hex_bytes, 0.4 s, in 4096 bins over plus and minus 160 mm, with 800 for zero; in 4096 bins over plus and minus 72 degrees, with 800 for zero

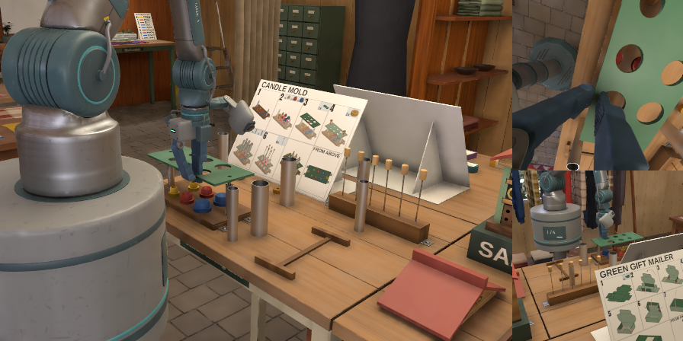R -135 414 1121, -1 100 0, 73 0 68, 8. Base. Camera 522, 1 33 94, 100 -3 0

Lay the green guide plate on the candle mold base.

800803858800800800FFF800800800
